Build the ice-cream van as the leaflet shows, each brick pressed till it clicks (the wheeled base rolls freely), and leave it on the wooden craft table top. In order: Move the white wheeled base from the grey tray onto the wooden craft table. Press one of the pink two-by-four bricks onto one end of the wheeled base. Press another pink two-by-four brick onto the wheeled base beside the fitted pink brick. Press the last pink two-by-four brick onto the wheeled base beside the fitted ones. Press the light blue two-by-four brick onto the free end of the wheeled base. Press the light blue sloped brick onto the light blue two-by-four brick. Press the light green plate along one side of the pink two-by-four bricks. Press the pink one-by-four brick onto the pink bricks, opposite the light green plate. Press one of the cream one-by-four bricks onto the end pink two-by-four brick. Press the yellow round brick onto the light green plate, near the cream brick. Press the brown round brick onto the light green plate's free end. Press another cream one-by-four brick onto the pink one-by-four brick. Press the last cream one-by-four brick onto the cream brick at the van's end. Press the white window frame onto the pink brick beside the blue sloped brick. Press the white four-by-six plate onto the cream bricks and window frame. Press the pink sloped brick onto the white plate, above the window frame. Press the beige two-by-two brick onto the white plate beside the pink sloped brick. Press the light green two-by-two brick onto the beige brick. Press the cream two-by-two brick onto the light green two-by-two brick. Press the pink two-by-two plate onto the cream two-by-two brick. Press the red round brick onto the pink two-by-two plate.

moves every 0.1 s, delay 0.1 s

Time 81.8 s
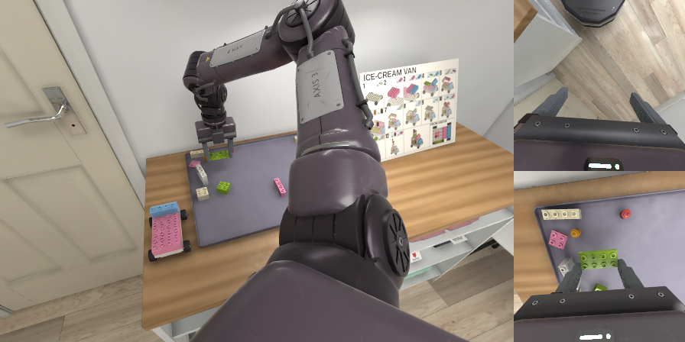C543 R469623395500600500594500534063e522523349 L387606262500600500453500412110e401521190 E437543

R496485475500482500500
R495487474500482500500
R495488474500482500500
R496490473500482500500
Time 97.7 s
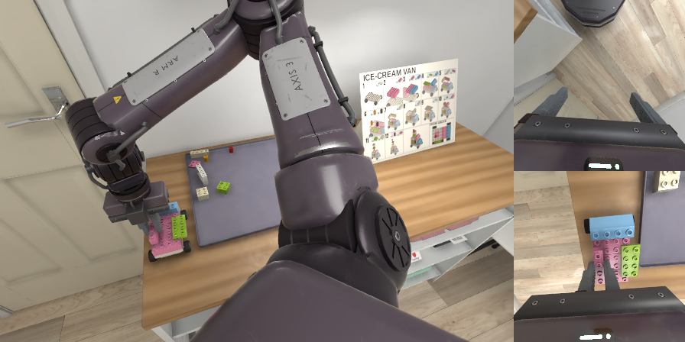C543 R438622328500600499596500529014e503517344 L387606262500600500453500412110e401521191 E437543

R502512499
hold
hold
R501508501
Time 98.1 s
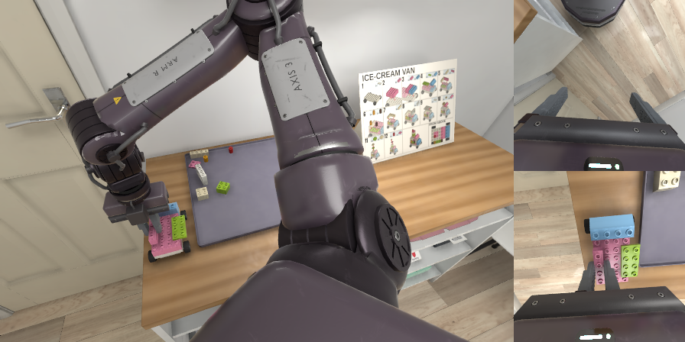C543 R438622329500600499596500529014e502518345 L387606263500600500453500412110e401521191 E437543

R501505501
hold
R501504499
hold
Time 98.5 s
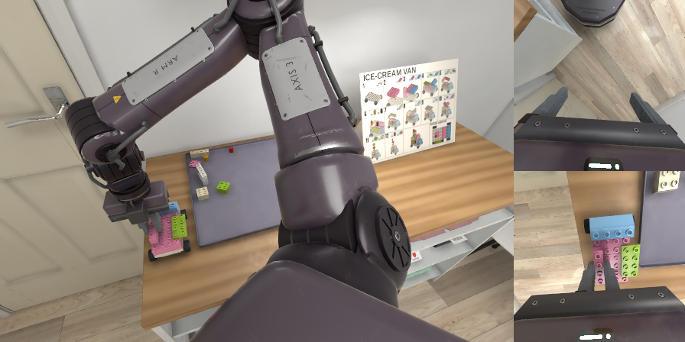C543 R438622329500600499596500529014e503517344 L387606262500600500453500412110e401521191 E437543

hold
hold
R501501499
R501498499
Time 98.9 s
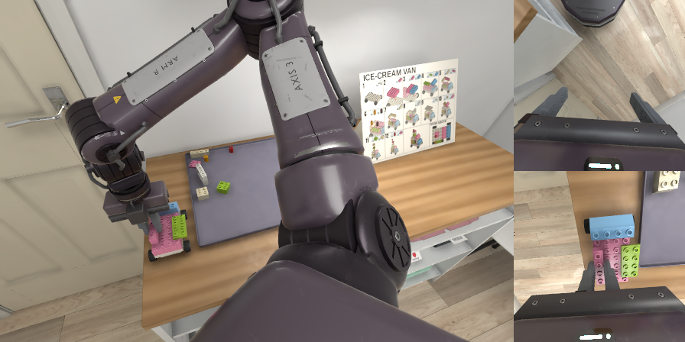C543 R438622329500600499596500529014e503517344 L387606262500600500453500412110e401521191 E437543

R500496500
R501495499
hold
hold
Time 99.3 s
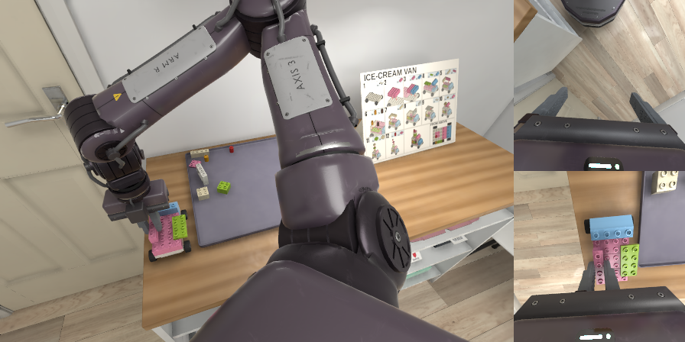C543 R438621328500600500596500528014e504517344 L387606262500600500453500412110e402521190 E437543

hold
R500500499
R500501498
R500502498
R501502498
